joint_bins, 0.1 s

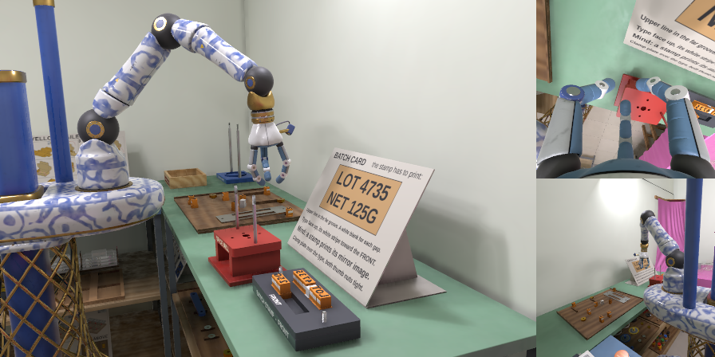R joints 8 35 -37 96 30 55 43, 478 -269 201, 9 2 -100, -16 -99 -4, 35, tips 0 -26 147, 22 13 147, -21 12 146. Torso joints 579. Base. Camera 100 -1389 422, 31 93 -18, 95 -32 -3

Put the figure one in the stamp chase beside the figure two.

129 129 128 127 128 128 128 62 128 128 128 128 128 128 128 128 128 128 128 141 128
